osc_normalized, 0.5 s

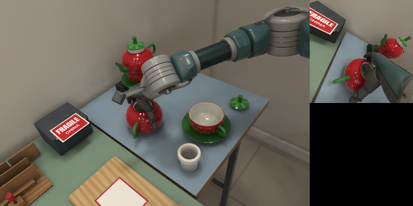R 603 92 51, 0 1 -100, 100 -9 0, 96, tips 15 -26 115, 21 120 116, 4 119 118, -13 120 114, -28 117 92. Base. Camera 135 337 556, 63 -40 -66, -60 -80 -9

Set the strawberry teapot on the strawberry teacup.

[-0.002, 0.000, -0.048, 0.000, 0.000, 0.000, -1.00, 0.000, 0.015, 0.004, -0.001, -0.039, 0.029, 0.004, -0.027, 0.017, 0.001, -0.041, 0.028, -0.003, -0.043, 0.033, 0.000, 0.000, 0.000]
